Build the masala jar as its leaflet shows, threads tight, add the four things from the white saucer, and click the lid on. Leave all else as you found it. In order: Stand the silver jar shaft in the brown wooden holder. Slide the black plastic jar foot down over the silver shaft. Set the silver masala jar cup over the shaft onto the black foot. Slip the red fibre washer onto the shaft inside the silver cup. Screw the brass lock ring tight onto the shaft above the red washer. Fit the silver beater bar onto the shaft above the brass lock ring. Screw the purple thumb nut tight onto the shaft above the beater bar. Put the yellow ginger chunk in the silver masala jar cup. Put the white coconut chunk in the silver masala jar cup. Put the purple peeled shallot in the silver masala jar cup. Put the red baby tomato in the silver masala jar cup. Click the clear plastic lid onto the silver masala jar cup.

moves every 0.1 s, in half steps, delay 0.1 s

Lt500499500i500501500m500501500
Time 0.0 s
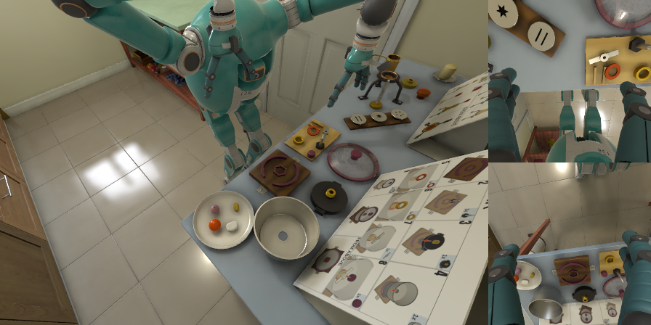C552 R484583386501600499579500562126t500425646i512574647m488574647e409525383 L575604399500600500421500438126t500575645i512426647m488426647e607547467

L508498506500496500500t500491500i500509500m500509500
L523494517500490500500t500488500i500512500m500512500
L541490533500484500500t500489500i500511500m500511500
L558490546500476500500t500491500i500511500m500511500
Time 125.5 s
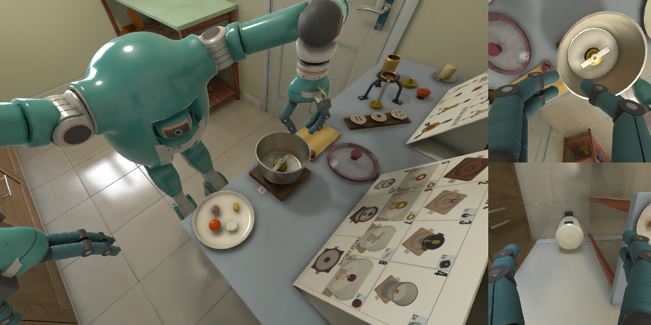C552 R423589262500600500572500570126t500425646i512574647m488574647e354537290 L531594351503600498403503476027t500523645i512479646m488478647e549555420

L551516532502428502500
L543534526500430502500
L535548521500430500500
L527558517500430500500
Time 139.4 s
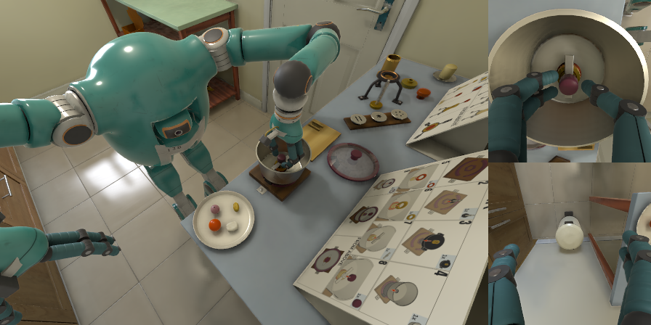C552 R423589262500600500572500570126t500425646i512574647m488574647e354537290 L518615344500600500429500571029t500524645i512478646m488477646e550568411

L500500500500394502500
L500502500500394500500
L500500500500394500500
L500498500500394500500e498488500
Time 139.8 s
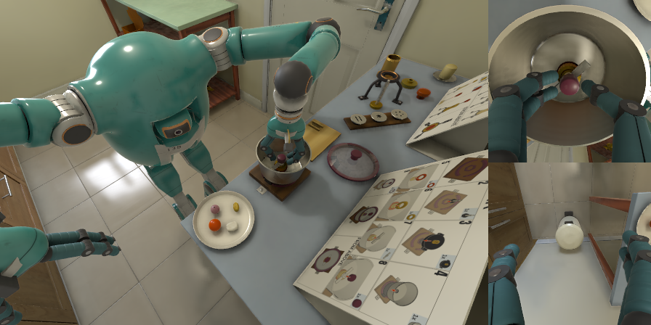C552 R423589262500600500572500570126t500425646i512574647m488574647e354536290 L518615344500600500400500500029t500524645i512478646m488477646e550566411

L500498500500394502500
L500500500500394502500
L500500500500394500500e498484504
L500500500502394500500
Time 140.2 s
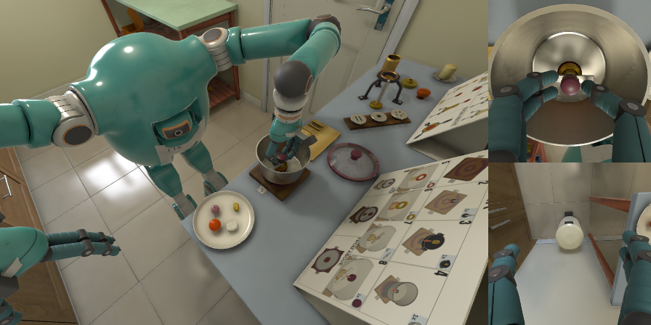C552 R423589262500600500572500570126t500425646i512574647m488574647e354537290 L518615344500600500429499430029t500524645i512478646m488477646e550564412

L500500500500394502500
L500502498500394502500
L500500500500394500500
L500500500500394500500e498486500
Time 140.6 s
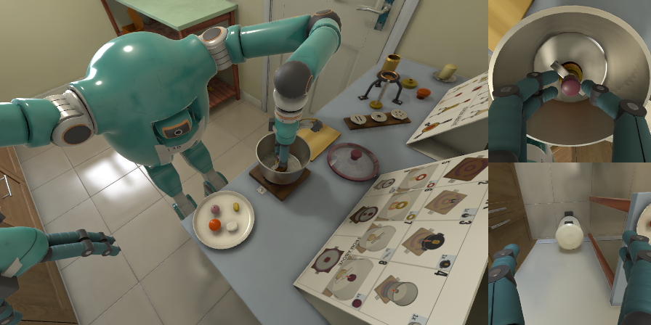C552 R423589262500600500572500570126t500425646i512574647m488574647e354536290 L518615344500600500499500400029t500524645i512478646m488477646e549561412

L500500500500396500500
L500500500500396502500
L500500500500394502500e496486502
L500498500500394500500
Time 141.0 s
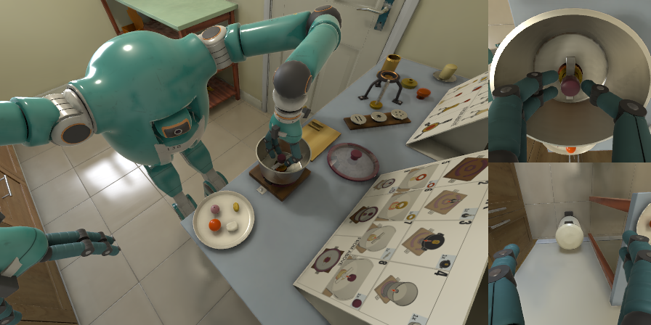C552 R423589262500600500572500570126t500425646i512574647m488574647e354536290 L518616344500600500569500428029t500524645i512478646m488477646e549559412

L498500500502394502500
L500500500500394502500
L502500500500394500500
L500500500500394500500e496482504
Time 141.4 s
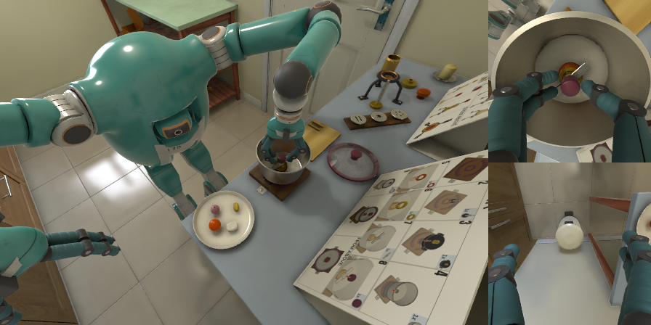C552 R423589262500600500572500570126t500425646i512574647m488574647e354536290 L518615344500600500600500498029t500524645i512478646m488477646e548556412

L500500500500394502500
L500500500500402502500
L500500500500438500500
L500500500500476500500
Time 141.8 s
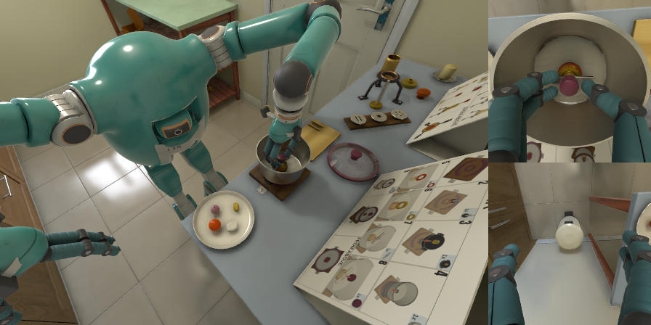C552 R423589262500600500572500570126t500425646i512574647m488574647e354536290 L518615344500600500573501568029t500524645i512478646m488477646e547554413

hold
hold
Lt500496500i500503500m500503500
Lt500495500
Li500504500m500504500
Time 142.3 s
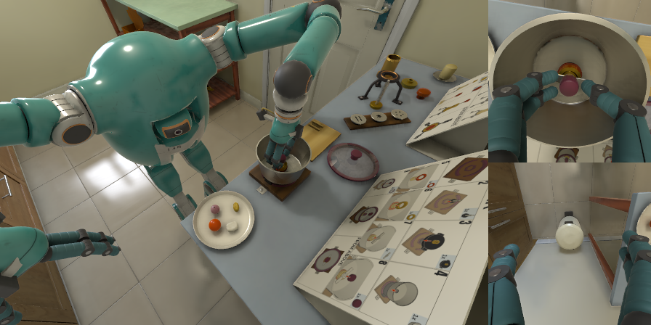C552 R423589262500600500572500570126t500425646i512574647m488574647e354536290 L518615344500600500566500575028t500523645i512478646m488478646e547553413

Lt500495500i500504500m500504500
Lt500495500i500504501m500504501
L500500500500508500500t500501500m500504501
L498500500500548500500i500504500m500499500
